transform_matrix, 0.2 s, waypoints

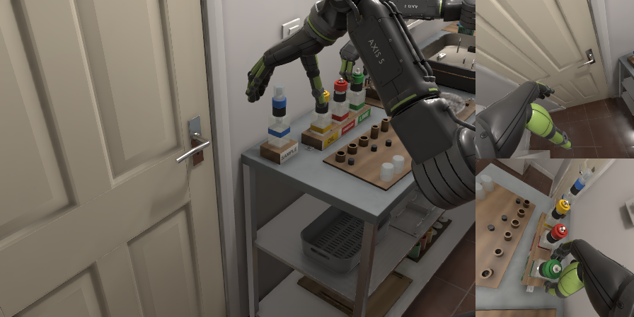R 502 -441 157, -13 -17 -98, 57 80 -21, 47, tips 15 16 124, 24 78 125, 6 78 125, -10 40 65, -21 39 59. L 462 337 443, 0 0 -100, -100 0 0, 96, tips 15 12 123, 21 -106 124, 4 -106 125, -13 -107 122, -28 -104 102. Base. Camera 191 1091 831, 38 -75 -54, -90 -42 -4
right matrix: -0.813 0.568 -0.126 0.502 0.582 0.796 -0.166 -0.441 0.006 -0.209 -0.978 0.157; gripper: 0.047; thumb: 0.015 0.016 0.124; index: 0.024 0.078 0.125; middle: 0.006 0.078 0.125; ring: -0.010 0.040 0.065; little: -0.021 0.039 0.059
left matrix: 0.001 -1.000 -0.002 0.462 -1.000 -0.001 -0.002 0.337 0.002 0.002 -1.000 0.443; gripper: 0.096; thumb: 0.015 0.012 0.123; index: 0.021 -0.106 0.124; middle: 0.004 -0.106 0.125; ring: -0.013 -0.107 0.122; little: -0.028 -0.104 0.102
base: 0.000 0.000 0.000

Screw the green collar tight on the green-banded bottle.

right matrix: -0.987 0.155 -0.041 0.503 0.160 0.966 -0.204 -0.441 0.008 -0.208 -0.978 0.158; index: 0.024 0.077 0.125
left matrix: 0.001 -1.000 -0.003 0.463 -1.000 -0.001 -0.004 0.337 0.004 0.003 -1.000 0.442
